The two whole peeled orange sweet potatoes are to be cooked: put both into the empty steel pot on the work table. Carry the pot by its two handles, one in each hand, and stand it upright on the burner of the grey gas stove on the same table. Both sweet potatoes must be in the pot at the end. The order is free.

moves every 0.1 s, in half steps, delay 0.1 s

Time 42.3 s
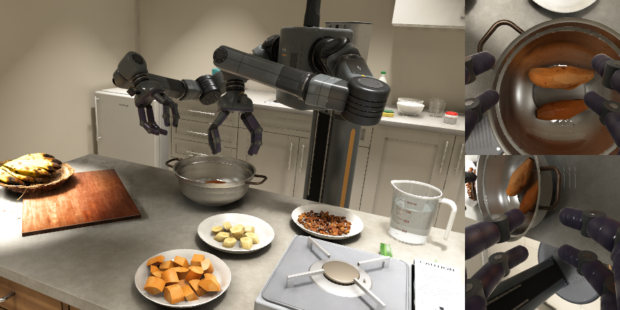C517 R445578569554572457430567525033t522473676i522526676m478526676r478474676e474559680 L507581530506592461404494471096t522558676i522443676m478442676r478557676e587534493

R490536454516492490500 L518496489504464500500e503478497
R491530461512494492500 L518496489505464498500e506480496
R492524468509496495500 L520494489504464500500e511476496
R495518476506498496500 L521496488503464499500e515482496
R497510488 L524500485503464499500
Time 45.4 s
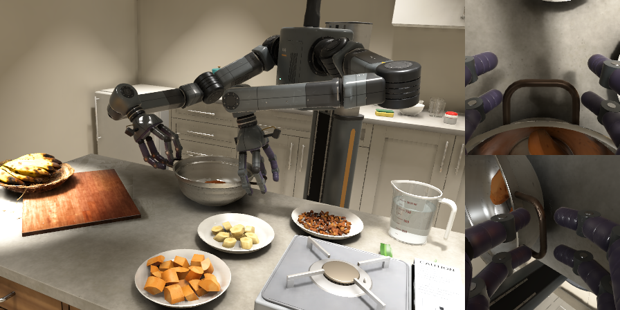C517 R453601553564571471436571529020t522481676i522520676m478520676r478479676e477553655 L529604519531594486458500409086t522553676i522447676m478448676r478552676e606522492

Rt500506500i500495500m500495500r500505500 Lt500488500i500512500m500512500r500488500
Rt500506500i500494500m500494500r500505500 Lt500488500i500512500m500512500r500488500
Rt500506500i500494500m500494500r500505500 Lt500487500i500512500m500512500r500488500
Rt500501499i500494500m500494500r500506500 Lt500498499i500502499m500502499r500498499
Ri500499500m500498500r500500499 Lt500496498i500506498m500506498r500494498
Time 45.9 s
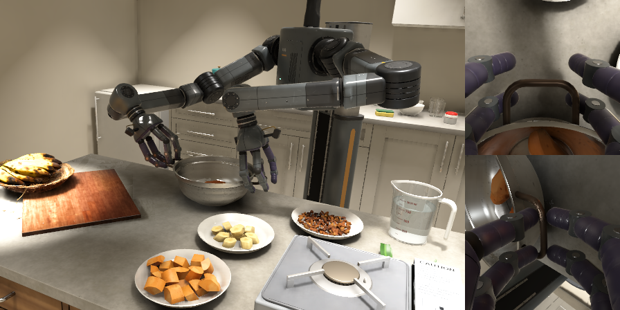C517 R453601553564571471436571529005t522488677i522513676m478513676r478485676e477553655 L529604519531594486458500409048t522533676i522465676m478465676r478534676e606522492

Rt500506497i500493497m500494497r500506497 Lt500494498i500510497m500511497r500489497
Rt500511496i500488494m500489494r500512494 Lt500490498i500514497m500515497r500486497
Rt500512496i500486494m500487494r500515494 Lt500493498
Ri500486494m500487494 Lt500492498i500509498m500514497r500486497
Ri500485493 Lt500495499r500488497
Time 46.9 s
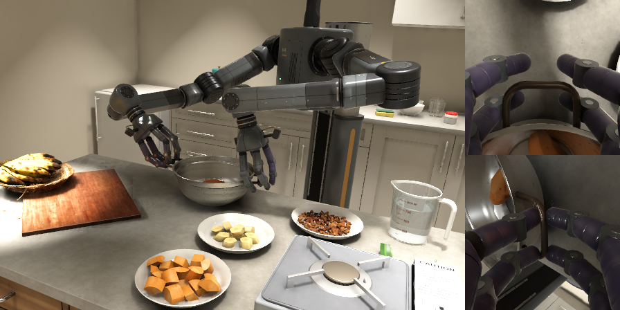C517 R453601553564571471436571529002t522490676i522512676m478511676r478487675e477553655 L529604519531594486458500409029t522525675i522477675m478471676r478529676e606522492

Lm500503500
Lr500498500
Lr500497499
Lm500504499
R499498502 Lm500505499r500496499
hold
Lm500505499r500496499
Lm500505499
Lm500506499r500495499
Re493490506
Re487482509
Re487482509 Lm500506498
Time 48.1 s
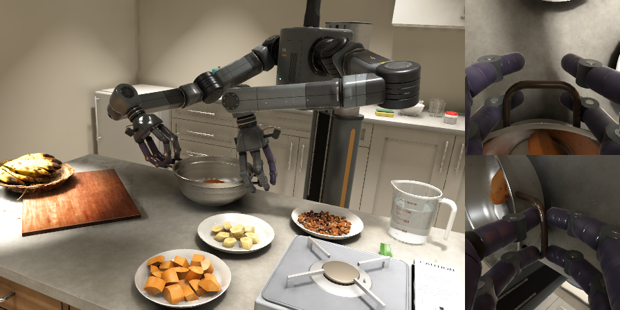C517 R453601553564571471436571529002t522490676i522512676m478511676r478487675e476552656 L529604519531594485458500409035t522527676i522473676m478471677r478529676e606522492

R501498503i500484493m500485494e487484509 Lr500494498
Rt500511495i500483492m500485493r500513495e487482509 Lm500507498
Rt500509496i500485493m500487494r500511496e488482508
R500498500t500507497i500488494m500489495r500509497e489482506
Ri500487494e489480506 Lr500494499
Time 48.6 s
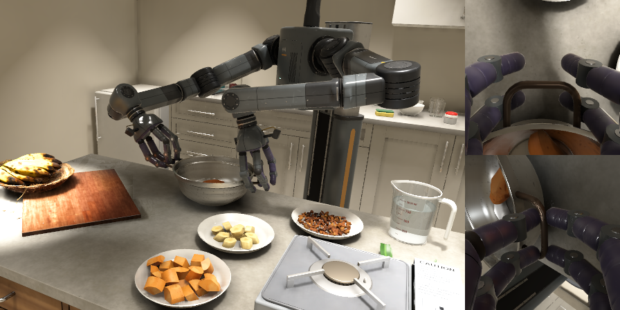C517 R453601553564571471436571530002t522490676i522512676m478511676r478487675e473547658 L529604519531594485458500409035t522527676i522473676m478472676r478529676e606522492

R502496501 L500494500
R502486501e491486505 L500484500r500493499
R501472498 L503474499
R504458495 L504462495
R509452491t500508496i500485493m500487494r500511496 L508454488
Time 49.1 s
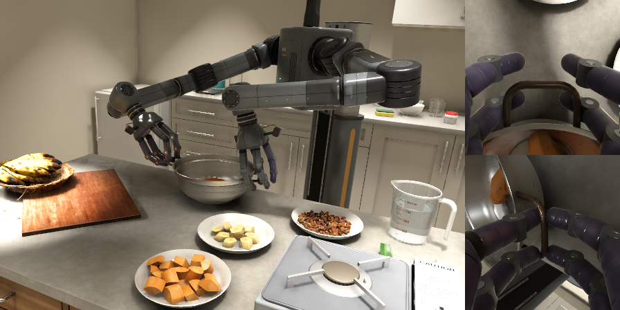C517 R453598553564571471436571530003t522490676i522512676m478512676r478487676e470543660 L529602518531594485458500409035t522527676i522473676m478472676r478529676e607521492

R515448482498504499500t500509496i500484493m500485493r500512495 L512450473500504500500
R525448478497508497500t500511496i500482492m500484493r500514495 L515450456501508498500r500492498
R533452475498512495500 L517452442501512498500
R539456472496516494500 L519452429499514497500
R545458468494516493500i500483492r500513494 L520454421499516497500
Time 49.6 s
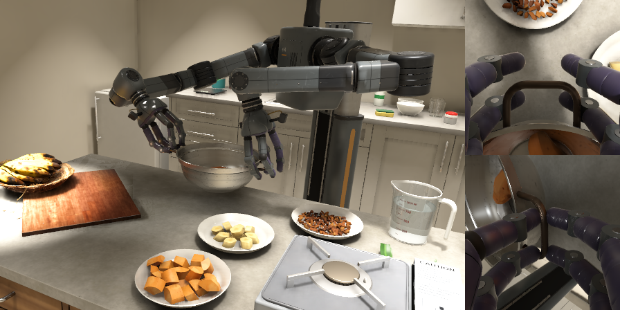C517 R458585548564569466439572532002t522491676i522512676m478511676r478488676e469541662 L533589509531594484453500412035t522527676i522473676m478472676r478528676e614514493

R549460465495518491500 L522458418498518499500m500507498
R551462459495518491500 L523462414498518499500
R552464458493518492500 L523464414496518498500
R553468456493518492500 L523466414496516498500m500507499
R555472457494518493500 L522468413498516499500r500492499e525482513
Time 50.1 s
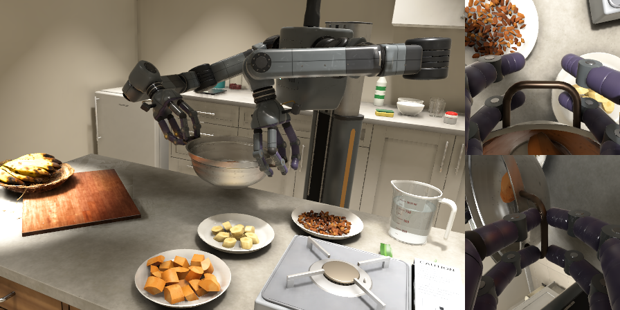C517 R472575536562563453450578538002t522491676i522512676m478511676r478488676e469545666 L538579485530593477439500421035t522527676i522473676m478472675r478528676e624505497

R558476454494518495500 L522472411496518498500e521488512
R560480450492518494500 L523476410496520498500e521488512
R562486449492520494500 L523484410496520498500
R564492450492520494500 L521488409496520498500
R565494448490520493500 L519490410496520498500r500492498
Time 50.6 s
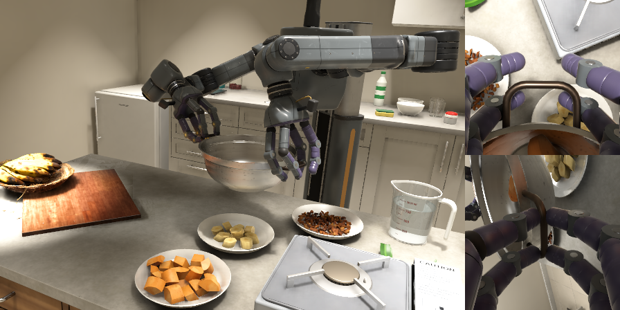C517 R488569522556556439462583542002t522491677i522512676m478511676r478488675e472549665 L544573459527592471426501433035t522527676i522473676m478472676r478528676e630501500

R566494446490522493500 L519490410496520498500m500508498
R569494445490522493500 L520492408496520500500
R571496444489522495500 L520492408496522500500m500509498
R573498441491522496500 L520494408496522500500
R572498438491522496500 L519494410496520500500
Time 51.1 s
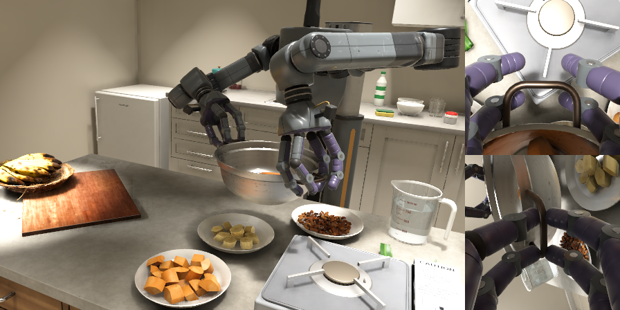C517 R506568505545548425476588541002t522490677i522512676m478511676r478488675e476554660 L549571433522590464414501449035t522527676i522473676m478472676r478528676e631499501

R570498437491520496500 L519496410496520500500e495512496
R571500435490520498500 L518498412496520500500
R569502435490520498500 L518498416496518500500
R568502436490518498500t501511494r499511495 L521500420496516500500m500509499
R562504440492516499500 L519500425497516501500
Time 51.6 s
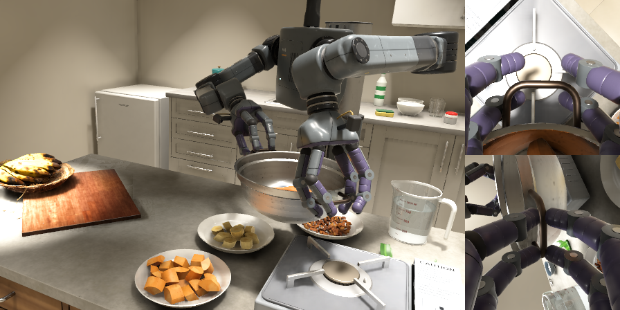C517 R525568487532540414487592538002t522490677i522512675m478511675r478489675e481552647 L555571407516589458406501466035t522527676i522473676m478472676r478528676e628502499

R553506445494514499500 L516502435497514501500
R541510453496512500500 L518508446496510500500
R533516462496508500500 L515512456497506501500
R521522472497506501500 L511516470497504501500r500492498
R513524482 L508520482t500497500i500504500m500506499r500495499
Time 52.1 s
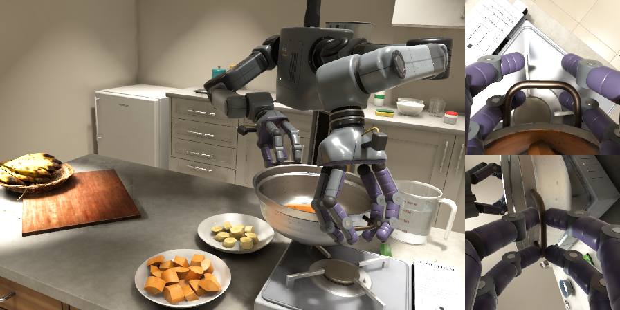C517 R539571471523535409492594534002t523489676i522511675m478510675r478489675e491551633 L559574389511589455403500476035t522527676i522473676m478472676r478528676e624506497

R507518490 L507516490t500496500i500505500m500503499r500498499
R504512495 L505508494t500496500m500502499r500499500
R503504499 L501500498t500496500i500504500r500499500
Lt500499500i500502499m500505499r500496499
Lt500497499i500507498m500510498r500490498
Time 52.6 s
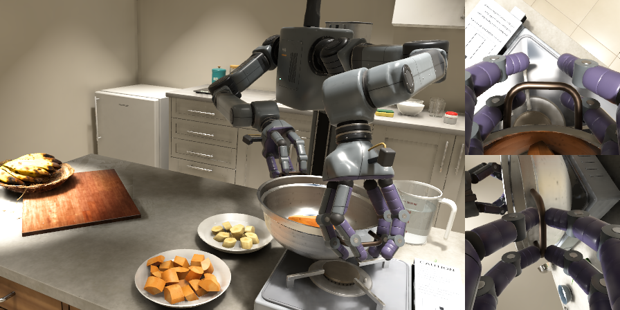C517 R541576468522535409492594534002t523489676i522511675m478510675r478488675e495552630 L561578385511588454403500477026t522523676i522478676m478472676r478530676e622507496

Ri500485494m500486494 Lt500494498i500511496m500515496r500484496
L501498503t500492497i500512496m500517495r500483495
hold
R498502499t500511495i500487495m500488495r500510496
Rt500505498i500495498m500495498r500504499 Li500501499
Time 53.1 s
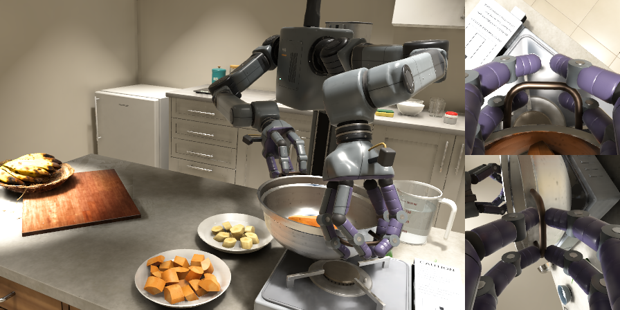C517 R541576468522535409492594534002t523489676i522511675m478510675r478488675e495552630 L561579385511588454403500477005t522515673i522490672m478475675r478527675e622507496

R499500502t500499500i500501500m500501500r500499500
R500500500t500498500i500502500m500502500r500498500
Rt500497500i500503500m500503500r500497500
Rt500496500i500504500m500504500r500496500
Rt500489499i500511500m500510500r500489500
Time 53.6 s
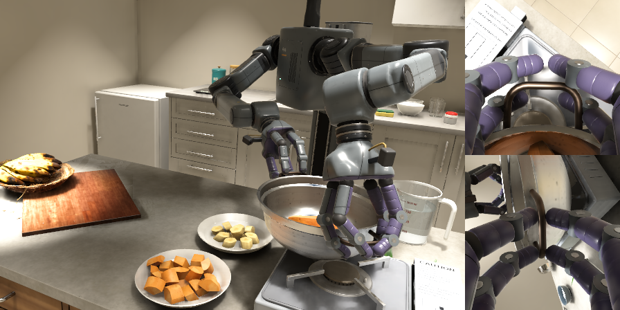C517 R541576468522535409492594534007t523487677i522513675m478512675r478486675e495552630 L561579385511588454403500477004t522514672i522491671m478475675r478527675e622507496

Rt500488499i500511500m500512500r500489500
Rt500491499r500492500
Ri500504501
hold
hold
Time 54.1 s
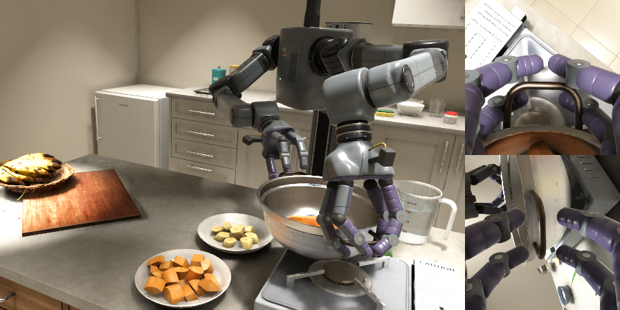C517 R541576468521535409492594534031t522474676i522525676m478525675r478475675e495553630 L561579385511588454403500477004t522514672i522491671m478475675r478527675e622507496

R497494516 L502496496
R492488532 L505494489
R488480547 L509490480
R488474556 L510490474
R489468563 L514494469
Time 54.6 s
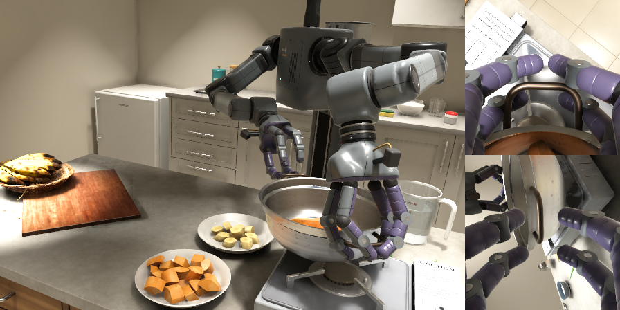C517 R539573476521534409492594533032t522474676i522525676m478525675r478475675e491554635 L562578382511588454403500477004t522514672i522491671m478475675r478527675e621508495

R493464565500500500500 L516494464
R495466559 L515494461
R497470551 L515496463
R496476538 L515498463
R497484527 L513498466
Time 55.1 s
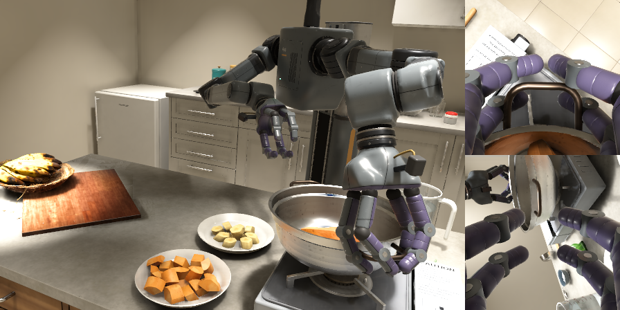C517 R537564491521534408492594533032t522474676i522525676m478525675r478475675e483557648 L566577372511588455403500477004t522514672i522491671m478475675r478527675e614513493

R500492515 L511498472
L509500480
L507502490
L501504498
hold
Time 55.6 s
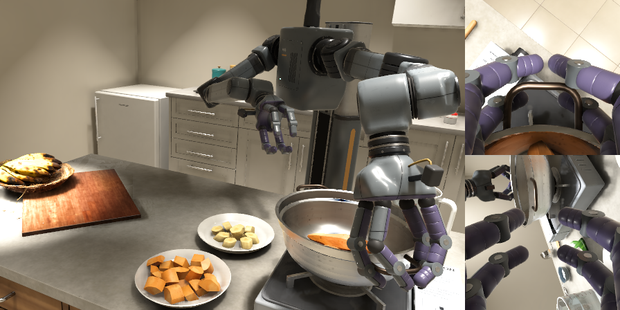C517 R537563494521534409492594534032t522474676i522525676m478525675r478475675e482557651 L568578366510588454403500477004t522514672i522491671m478475675r478527675e607516492

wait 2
Lt500501500m500514496
Lt500511502i500488503m500503499r500496499
Lt500529504i500468506m500483502r500515502
Lt500539503i500455505m500470501r500528501
Lt500531501i500462502m500468500r500530500
Lm500480499r500519499
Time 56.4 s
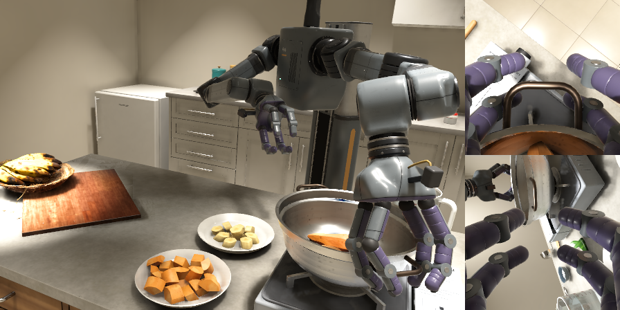C517 R537563494521534409492594534032t522474676i522525676m478525675r478475675e482557651 L568579366511588454403500477056t522540676i522465676m478462677r478539676e607516492

hold
Lt500502500i500497500
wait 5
L499498502
hold
hold
hold
L502484501
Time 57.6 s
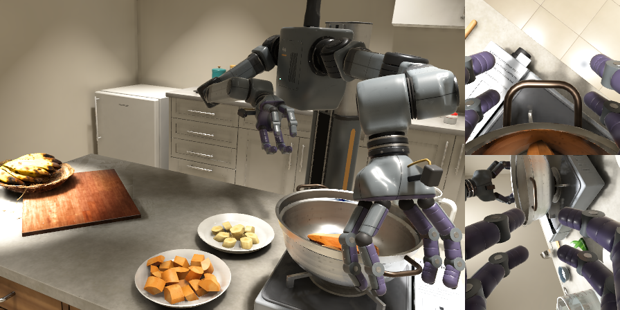C517 R537563494521534409492594534032t522474676i522525676m478525675r478475675e482557651 L568578366511588454403500477095t522557676i522443676m478443676r478557675e608516492

L502468501
L501452503
L499444506
L500438520
L502436534
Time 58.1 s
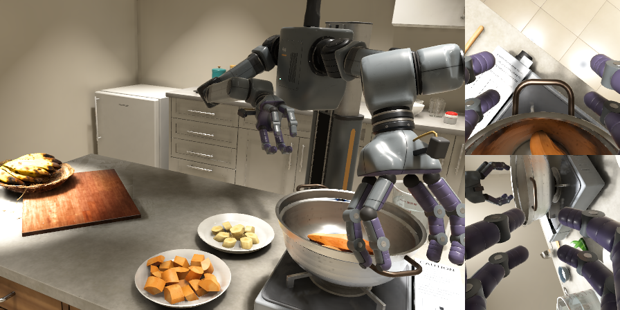C517 R537563494521534409492594534032t522474676i522525676m478525675r478475675e482557651 L569567367510588454403500477095t522557676i522443676m478443676r478557675e609514492

L507440547
L507448553
L506458551
L505466542
R498500499 L504474530
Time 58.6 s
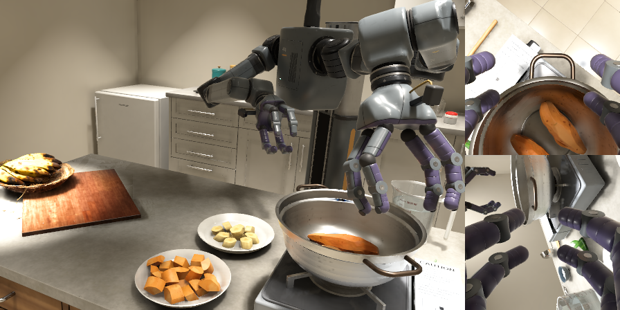C517 R537563494521534409492594533032t522474676i522525676m478525675r478475675e482557651 L570553380511588453403500477095t522557676i522443676m478443676r478557675e623506496

L501482522
hold
L500498504
hold
hold
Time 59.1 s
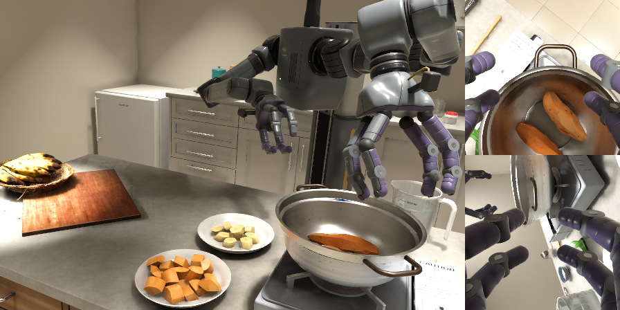C517 R537563494521534409492594534032t522474676i522525676m478525675r478475675e482557651 L570549383511588454403500477095t522557676i522443676m478443676r478557675e627503498

hold
hold
hold
hold
hold
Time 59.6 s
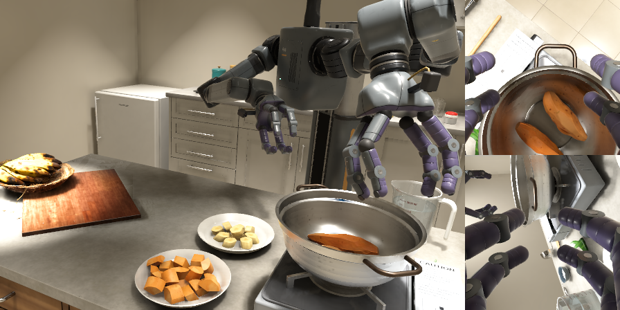C517 R537563494521534409492594534032t522474676i522525676m478525675r478475675e482557651 L570550383511588454403500477095t522557676i522443676m478443676r478557675e627503498

done
